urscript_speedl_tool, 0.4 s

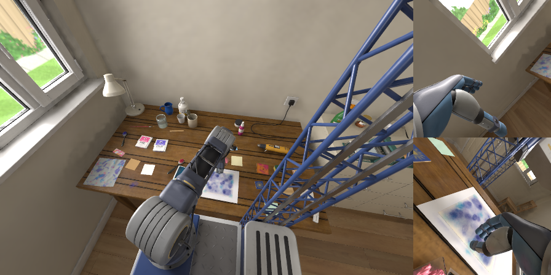R 95 927 496, 1 100 -2, -15 -2 -99, 15, tips 13 26 105, 17 53 105, 4 55 105, -10 54 102. L -536 368 116, 0 100 0, 99 0 -17, 81, tips 13 10 103, 18 -89 104, 3 -89 105, -11 -90 102. Camera 964, 0 77 64, 100 0 0

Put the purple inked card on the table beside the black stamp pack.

speedl(in_tool([0.019, -0.008, 0.000, -0.01, 0.01, 0.19]), a=5) # right
rq_move(213) # right
set_thumb([0.001, 0.001, -0.001]) # right
set_index([0.000, -0.003, 0.000]) # right
set_middle([0.000, -0.006, 0.000]) # right
set_ring([0.000, 0.000, 0.000]) # right
speedl(in_tool([0.000, 0.000, 0.000, 0.00, 0.00, 0.00]), a=5) # left
rq_move(0) # left
set_thumb([0.000, 0.000, 0.000]) # left
set_index([0.000, 0.000, 0.000]) # left
set_middle([0.000, 0.000, 0.000]) # left
set_ring([0.000, 0.000, 0.000]) # left
